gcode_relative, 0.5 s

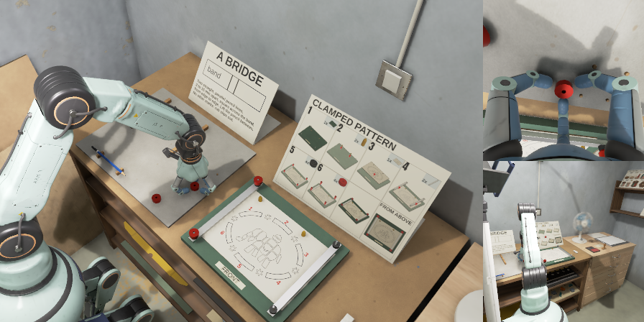R 430 -106 11, 0 0 -100, 97 -25 0, 39, tips 0 -27 133, 24 13 133, -24 13 132. Base. Camera -45 -781 1147, 44 45 -78, 72 -70 1

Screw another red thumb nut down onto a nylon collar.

G91 G1 X0.0 Y0.0 Z0.0 A0.0 B0.0 C0.0 S21.1
M100 (thumb) 0.0 6.3 0.1
M100 (index) -6.4 -3.3 0.1
M100 (middle) 6.5 -3.3 0.0
